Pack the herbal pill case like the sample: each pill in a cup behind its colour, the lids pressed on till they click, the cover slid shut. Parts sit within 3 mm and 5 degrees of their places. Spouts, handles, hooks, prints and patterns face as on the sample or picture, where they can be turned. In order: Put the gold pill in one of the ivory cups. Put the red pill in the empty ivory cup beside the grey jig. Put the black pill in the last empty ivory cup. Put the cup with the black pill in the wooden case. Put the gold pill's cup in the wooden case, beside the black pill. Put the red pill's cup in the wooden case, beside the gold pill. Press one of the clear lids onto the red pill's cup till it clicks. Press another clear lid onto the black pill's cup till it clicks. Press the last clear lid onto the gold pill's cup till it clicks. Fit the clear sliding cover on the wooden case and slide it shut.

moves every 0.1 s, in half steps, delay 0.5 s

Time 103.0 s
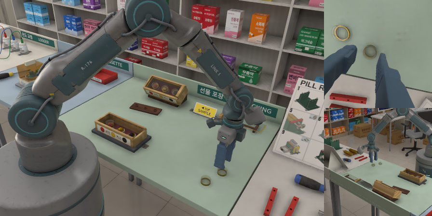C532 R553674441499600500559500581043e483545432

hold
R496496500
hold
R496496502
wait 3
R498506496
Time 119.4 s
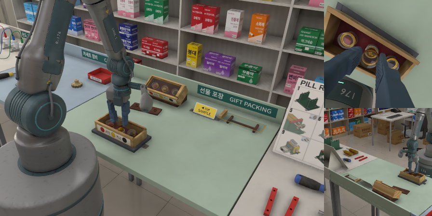C532 R458670490500600500594500465033e434520458

R499508498
R497510499
R497514499
R499516498
R499516498
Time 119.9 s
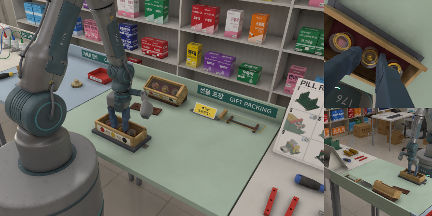C532 R458676490500600501594500465033e438523463

hold
hold
R498506496
R498500496499500498510
R500498496499500498507
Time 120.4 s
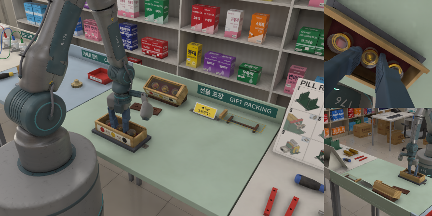C532 R458677490500600501594501465033e439524464

hold
R501498497
hold
hold
hold
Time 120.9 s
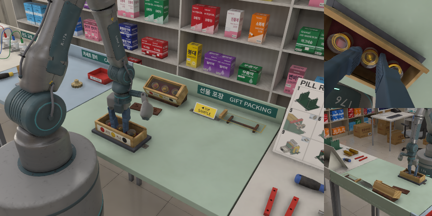C532 R458677490500600501594500465033e438524463

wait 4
R497498497
hold
hold
hold
R499480498
R500458500
